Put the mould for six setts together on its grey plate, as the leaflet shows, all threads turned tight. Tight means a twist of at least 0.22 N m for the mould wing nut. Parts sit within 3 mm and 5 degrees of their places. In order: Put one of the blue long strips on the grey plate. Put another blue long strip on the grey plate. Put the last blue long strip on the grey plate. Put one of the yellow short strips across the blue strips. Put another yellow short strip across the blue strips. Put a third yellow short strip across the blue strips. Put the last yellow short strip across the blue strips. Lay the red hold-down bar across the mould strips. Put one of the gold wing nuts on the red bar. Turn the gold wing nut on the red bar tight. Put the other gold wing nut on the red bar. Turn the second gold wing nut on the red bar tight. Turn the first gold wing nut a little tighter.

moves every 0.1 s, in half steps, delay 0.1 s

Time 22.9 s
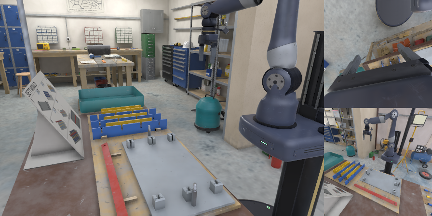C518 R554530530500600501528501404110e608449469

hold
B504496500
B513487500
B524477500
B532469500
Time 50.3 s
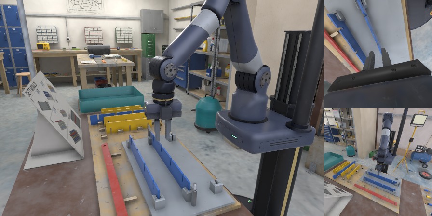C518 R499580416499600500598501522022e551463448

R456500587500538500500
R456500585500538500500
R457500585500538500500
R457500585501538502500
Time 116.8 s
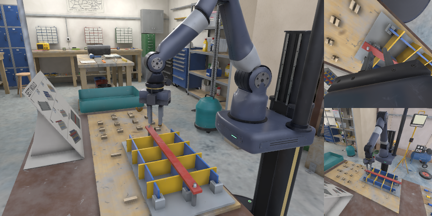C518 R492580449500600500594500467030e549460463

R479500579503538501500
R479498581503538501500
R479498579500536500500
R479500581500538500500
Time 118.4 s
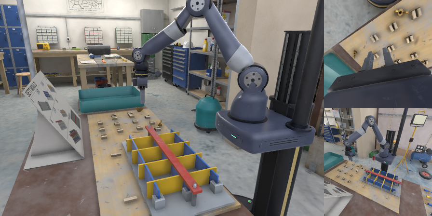C518 R473580518500600500510500400030e536470495

R481500578500538500500
R479504579502538499500
R481524574503534501500
R484546564501530502500
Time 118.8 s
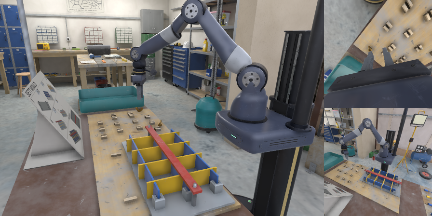C518 R468581537500600500479500402030e532479506

R490554540500520500500
R496550517
R501528502501502502500
R502510499
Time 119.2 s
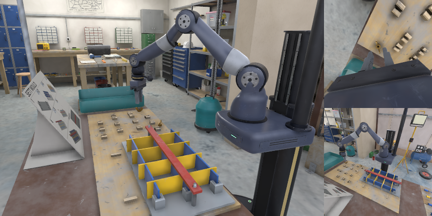C518 R466591545500600500467500406030e528486510

hold
hold
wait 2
R501496497
hold
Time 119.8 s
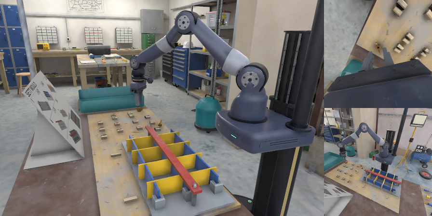C518 R466592545500600500467500406030e528486510

R503498497
hold
hold
R500510500
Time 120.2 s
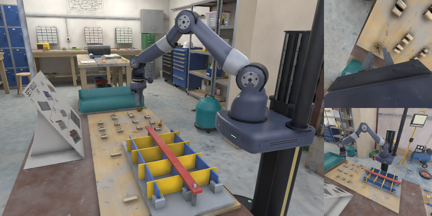C518 R466592544500600500467500406030e528486510

R500522500
R502530499
R502532499
R502532499
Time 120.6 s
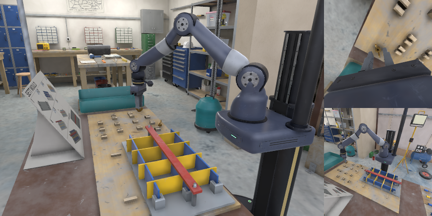C518 R466598544500600500467500406030e526489511

R500526500
R502514499
hold
hold
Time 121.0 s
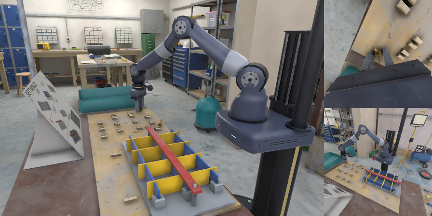C518 R466602544500600500467500406030e525491512

R502498499500500500470
hold
hold
hold
